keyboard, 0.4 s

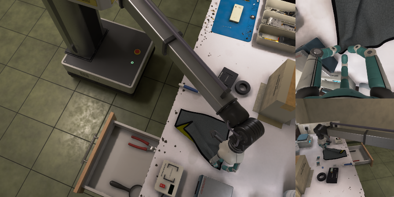R 286 955 114, -11 95 -28, 97 16 17, 20, tips 0 -20 145, 15 9 144, -15 8 145. Camera 1242, 0 93 38, 100 0 0

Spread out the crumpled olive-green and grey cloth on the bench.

> z25 thumb 0 -1 1 index 1 1 1 middle -1 1 0
